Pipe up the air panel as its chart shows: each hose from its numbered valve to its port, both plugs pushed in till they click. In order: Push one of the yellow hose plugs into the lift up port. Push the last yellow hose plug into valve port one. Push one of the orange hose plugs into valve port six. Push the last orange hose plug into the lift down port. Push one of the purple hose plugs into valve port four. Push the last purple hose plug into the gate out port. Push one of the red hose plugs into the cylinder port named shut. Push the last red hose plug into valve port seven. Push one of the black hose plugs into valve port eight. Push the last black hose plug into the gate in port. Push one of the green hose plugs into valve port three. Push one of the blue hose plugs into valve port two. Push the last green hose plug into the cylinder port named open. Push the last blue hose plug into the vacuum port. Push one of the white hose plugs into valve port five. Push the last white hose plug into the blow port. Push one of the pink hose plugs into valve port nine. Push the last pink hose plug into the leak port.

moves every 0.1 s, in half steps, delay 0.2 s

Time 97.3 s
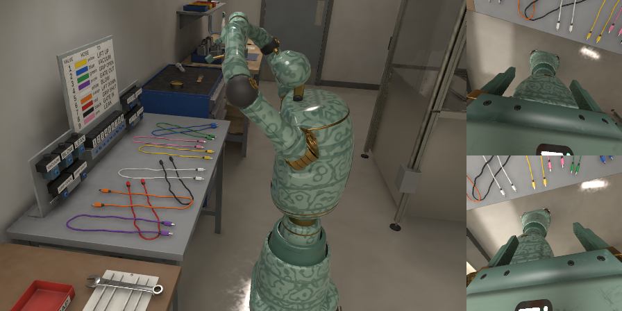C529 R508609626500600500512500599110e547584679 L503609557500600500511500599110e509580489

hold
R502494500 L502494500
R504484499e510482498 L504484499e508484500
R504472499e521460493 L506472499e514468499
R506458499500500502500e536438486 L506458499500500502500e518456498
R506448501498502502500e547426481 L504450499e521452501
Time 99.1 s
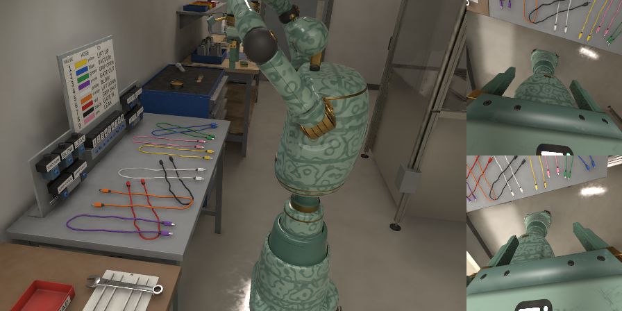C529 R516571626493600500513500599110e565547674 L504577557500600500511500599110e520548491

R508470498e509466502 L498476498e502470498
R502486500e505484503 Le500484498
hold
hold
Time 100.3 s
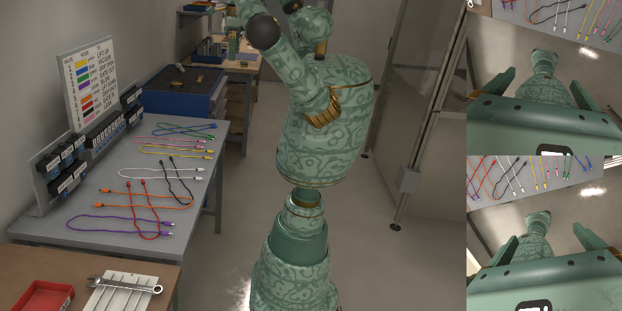C529 R518563625492600501513500599110e568537674 L503571557500600500511500599110e521540490

hold
hold
hold
hold
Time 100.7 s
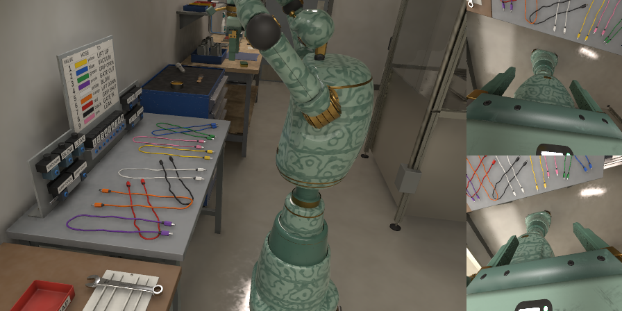C529 R518563625492600501513500599110e568537674 L503571557500600500511500599110e521539490

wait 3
L500500502502500498500
L500504504506498495500
L501508506509496493500
L503512510515494488500e486518483
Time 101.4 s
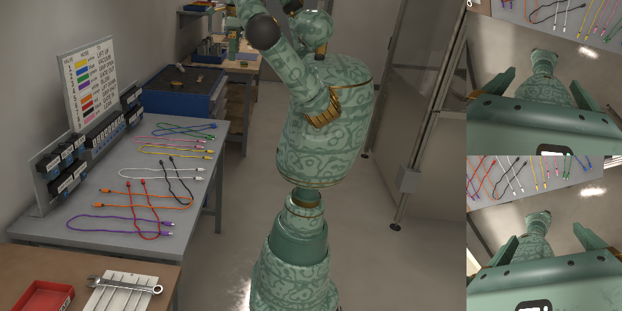C529 R518563625492600501513500599110e568537674 L503571557500600501511499599110e521540490

L504516514520492484500e483524478
L504516520526488479500e479532472
L507514523531482474500e474542469
L509510527537478468500e473552461
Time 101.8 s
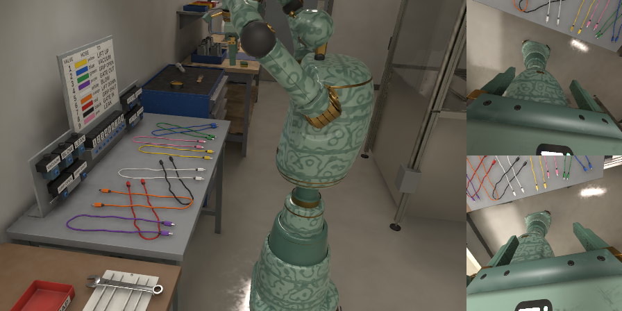C529 R518563625492600501513500599110e568537674 L504574560510598514505485599110e517544487

L509504529542472459500e473560457
R502498500500500502500 L509494529543466451500e475566455
L507482529544460441500e479572452
L501468524547456430500e484578447
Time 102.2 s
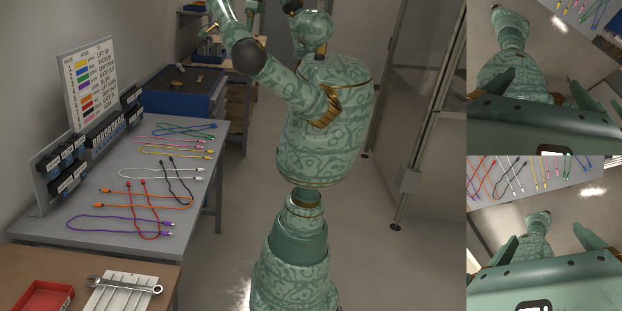C529 R518563625492600501513500599110e568537674 L505576566529585543480461590110e512554480

L488454515545452418500
R500500498 L470442503544448407500
L451436489543446397500
L426436472541446385500
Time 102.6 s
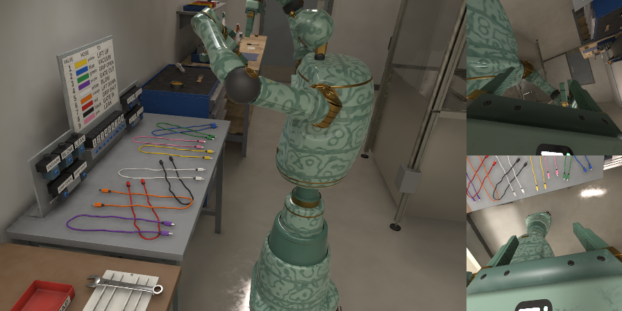C529 R518563625491600501513501599110e568537674 L504568570544544578431461561110e508570469

L404444452539448377500
L382462431538452371500e540580441
L367488412539454367500e546578445
L359520395543456362500
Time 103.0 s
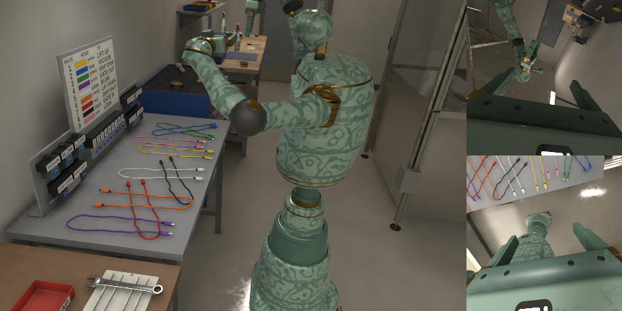C529 R518563625491600501512501599110e568537674 L486555563521487597406526524110e513587456

L362552383545458360500
L373586373547458362500
L391616367547458366500
L415640367546456372500
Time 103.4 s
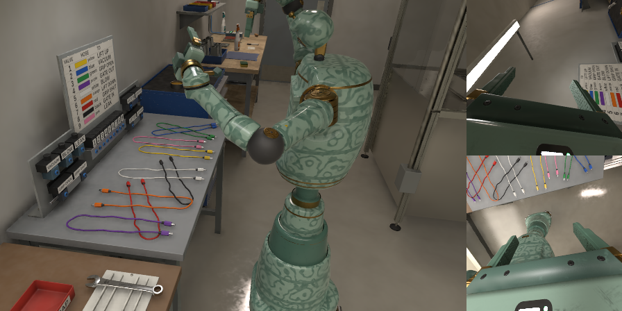C529 R518563625491600501513501599110e568537674 L457562540463466586465591522110e524600444

L446654373545454380500e570510464
L476664378544452386500e565496471
L505660385539450397500e563488473
L531658396531448404500e552480480
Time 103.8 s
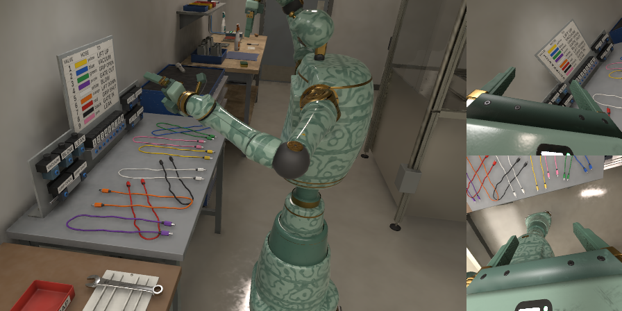C529 R518563625491600501513501599110e568537674 L442588516422493562532581549110e539605435

L552644408526448413500e547474485
L567628416521450421500e541470487
L576610427516454430500
L580592439509458437500
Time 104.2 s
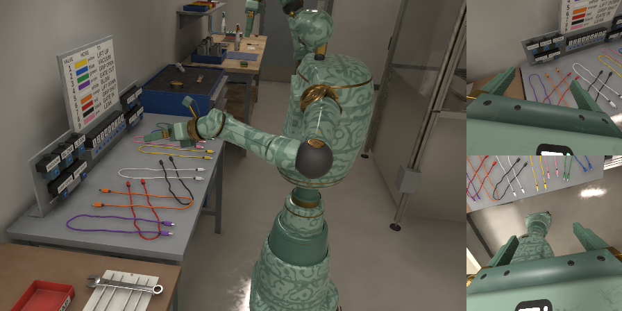C529 R518563625491600501513501599110e568537674 L449625491417545532547527584110e552601431

L577574449506462447500
L570560458503466455500
Re502500500 L560544465500472464500e510478499
L549530474499480472500
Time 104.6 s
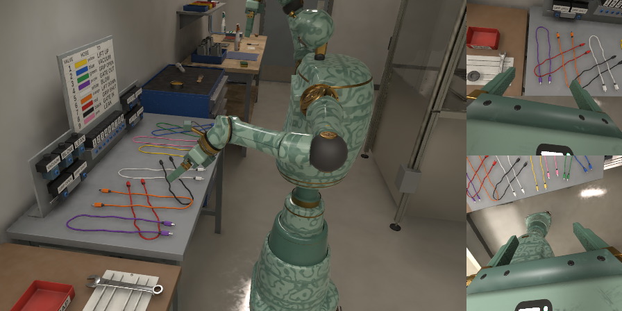C529 R518563625491600501512500599110e568537674 L465643479436575515526503597110e558595429

L536522484498486480500
L521510490499492488500
hold
hold
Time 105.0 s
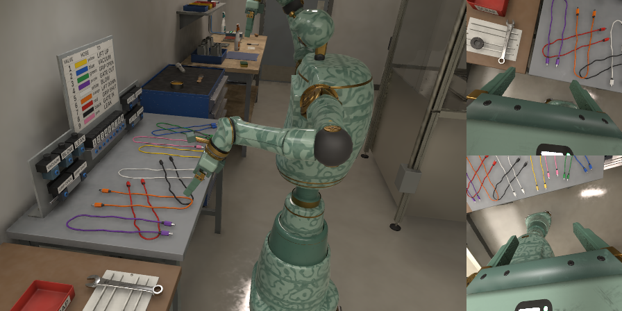C529 R518563625491600501513501599110e568537674 L474649474448585507513500599110e560591429

hold
hold
R500502498498498498500
R497508494
R493514491496496496500
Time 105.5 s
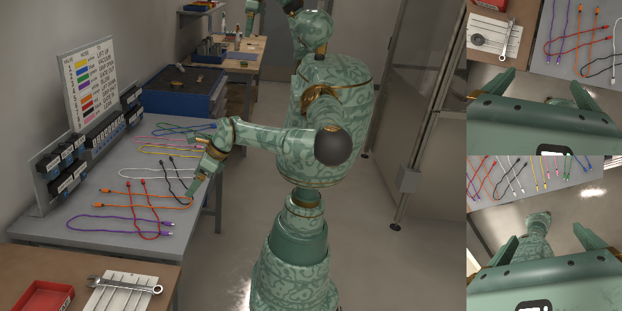C529 R518563625491600501512501599110e568537674 L475650473451587506512500599110e560591429

R490522485491494495500e490506503
R490528479487492493500e488508503
R489532473485490494500e485510506
R488538467481492492500e479514508
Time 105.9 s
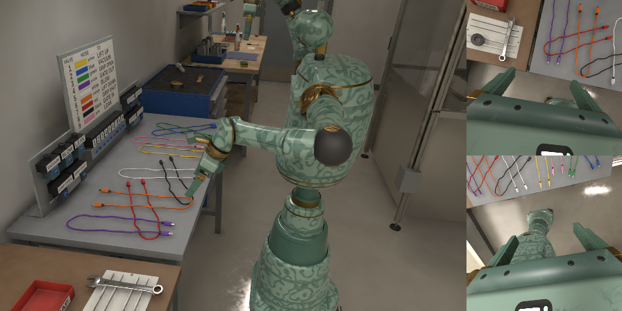C529 R516567623494600495509505599110e566538674 L475650473451587506512500599110e560591429

R489544459477492491500e475516509
R489546453473494489500e473520509
R492548445468496485500e471522509
R495546436464498484500e469526510
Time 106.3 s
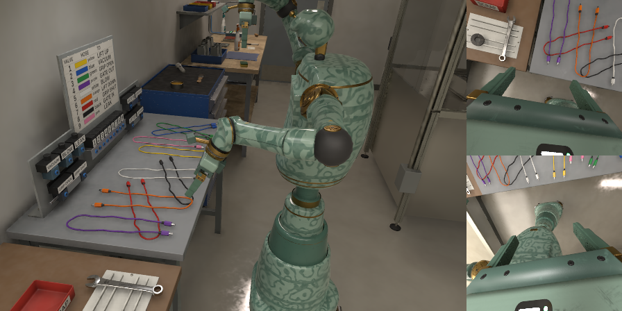C529 R514576615502598481503519598110e562540675 L475650473451587506512500599110e560591429

R496546428458502481500e467530512
R497540424455510477500e467534512
R497536420451518473500e467536514
R493530420450524469500e467540514
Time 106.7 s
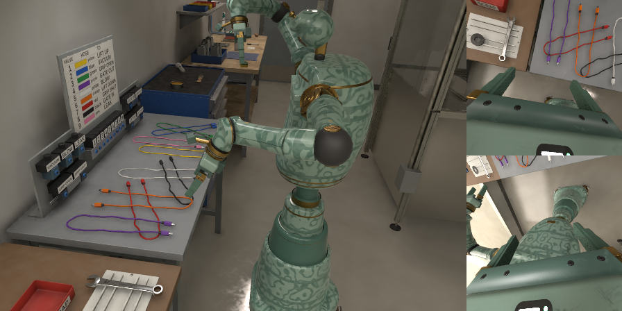C529 R513586600514588455508544589110e555546677 L475650473451587506512500599110e560591429

R487524423448532466500e467544514
R480520428451540459500e470548515
R469520437452548453500e470552515
R456526449458556446500e472554515
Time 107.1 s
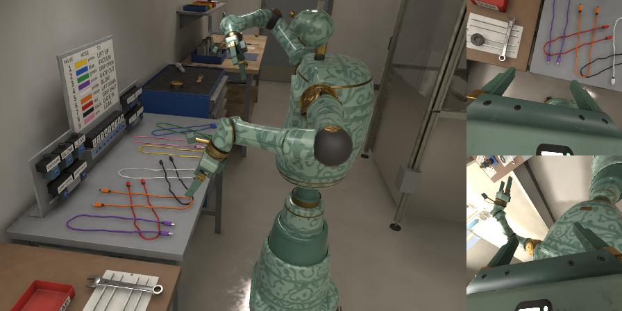C529 R511592583520562424537567564110e547553679 L475650473451587506512500599110e560591429

R445538462463562442500e475554515
R437558477471568437500e477558515
R433580495480572430500e479560514
R441600511487572423500e481560510
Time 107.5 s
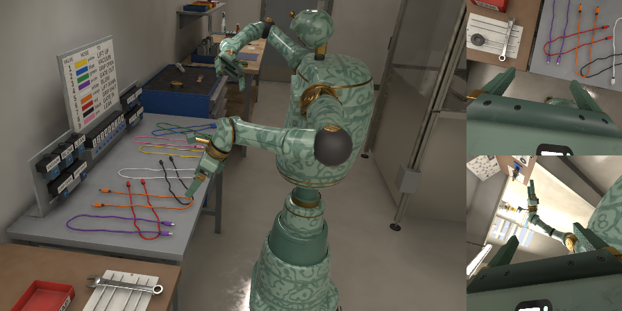C529 R500599573502532405581555520110e541564681 L475650473451587506512500599110e560591429

R458610521493562418500e485552508
R475608525493552418500e489546507
R484594522489542423500e488540501
R490588521490538425500e488534497
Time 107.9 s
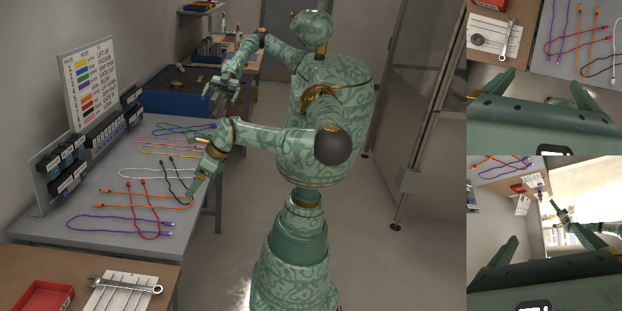C529 R489620575474531409596500473110e537576684 L475650473451587506512500599110e560591429

R496590521494536426500e485530496
R506604521503538423500e485530492 Le498500500
R527622521517538420500e481534488
R555634526533534416500e478532484
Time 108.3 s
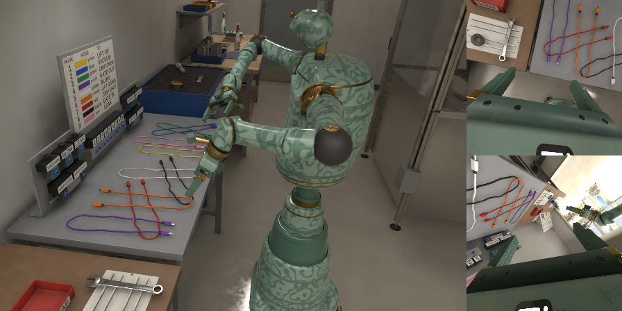C529 R487638579470540414575454452110e534584683 L475650473451587506512500599110e560591429

R572618530540526427500e480526484
R580594531541518437500e480522480
R584578535542514443500e482520484
R587564537540512447500e482520480
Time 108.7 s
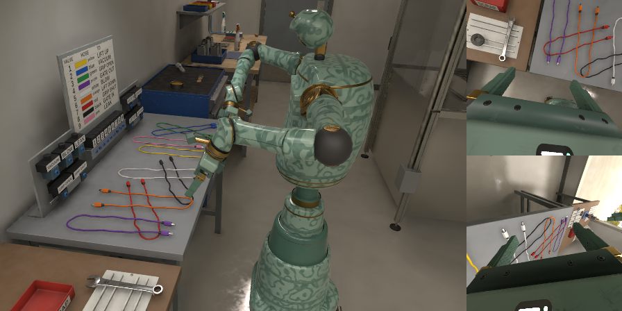C529 R499666585485574434522438425110e530590681 L475650473451587506512500599110e560591429

R585550537539508451500e484520484
R583536537537504458500e484518480
R576524536536502462500e486518483
R570516534532500466500e488518485
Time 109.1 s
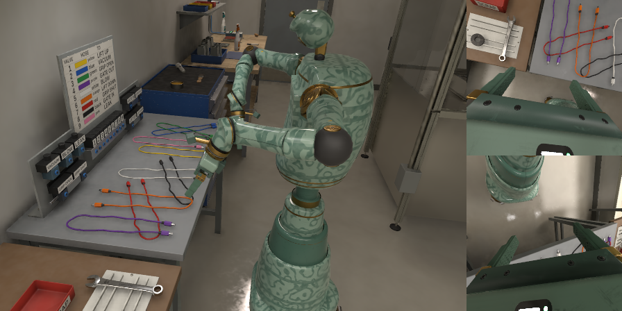C529 R517679592513590458495459409110e527595677 L475650473451587506512500599110e560591429

R562510531529498473500e488516483
R553506528526498477500e490514487
R545500525524498479500e490512487
R537498522520496482500e493510493
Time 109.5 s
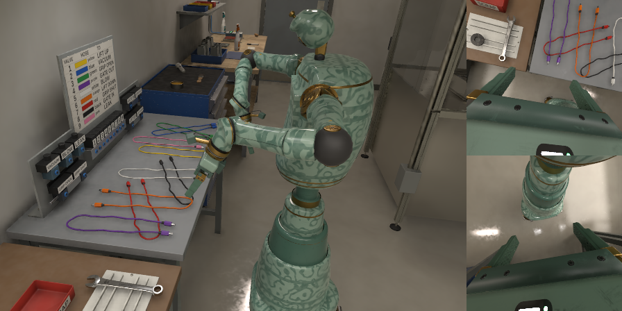C529 R532683600534592480488483402110e524599674 L475650473451587506512500599110e560591429

R528498519515496486500e495508492
R522498514511498491500e498508496
R515498508507498493500
R506498503
